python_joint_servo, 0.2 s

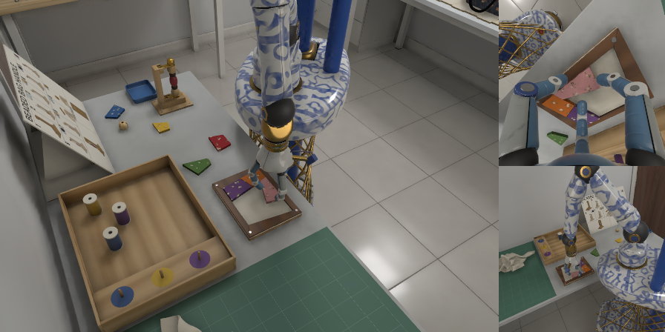R joints 0 33 13 135 -29 15 65, 368 69 46, 0 0 -100, 91 -41 0, 51, tips 0 -33 147, 30 17 147, -29 17 146. Torso joints 579. Base. Camera 1060 195 808, -69 -19 -70, -27 96 0
arm.servo_j([-0.007, 0.572, 0.234, 2.360, -0.515, 0.259, 1.132])
arm.gripper.move(0.051)
arm.move_thumb(0.000, -0.033, 0.147)
arm.move_index(0.030, 0.017, 0.147)
arm.move_middle(-0.029, 0.017, 0.146)
torso.move(0.579)
base.move(0.000, 0.000, 0.000)

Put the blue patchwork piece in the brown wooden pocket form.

arm.servo_j([0.024, 0.558, 0.248, 2.353, -0.503, 0.273, 1.119])
arm.gripper.move(0.054)
arm.move_thumb(0.000, -0.035, 0.147)
arm.move_index(0.031, 0.018, 0.147)
arm.move_middle(-0.032, 0.018, 0.147)
